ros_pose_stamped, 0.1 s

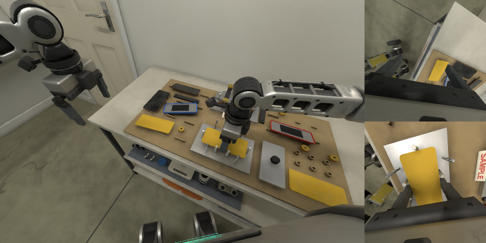R 350 -208 62, 1 -1 -100, 82 -57 1, 73. L 455 197 192, 0 0 -100, 92 -39 0, 110. Base. Head -10 50. Camera 116 -13 476, 63 -11 -77, -17 -99 0
right_pose: {position: {x: 0.3501, y: -0.2085, z: 0.0615}, orientation: {x: 0.886, y: 0.463, z: 0.004, w: 0.006}}
right_gripper: {position: 0.0730}
left_pose: {position: {x: 0.4546, y: 0.1968, z: 0.1919}, orientation: {x: -0.833, y: -0.554, z: -0.001, w: 0.000}}
left_gripper: {position: 0.1100}
base: {forward: 0.0000, left: 0.0000, turn_left: 0.000}
head: {pan: -0.169, tilt: 0.871}

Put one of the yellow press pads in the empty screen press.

right_pose: {position: {x: 0.3501, y: -0.2085, z: 0.0565}, orientation: {x: 0.886, y: 0.463, z: 0.004, w: 0.006}}
right_gripper: {position: 0.0623}
base: {forward: 0.0000, left: -0.0001, turn_left: 0.000}
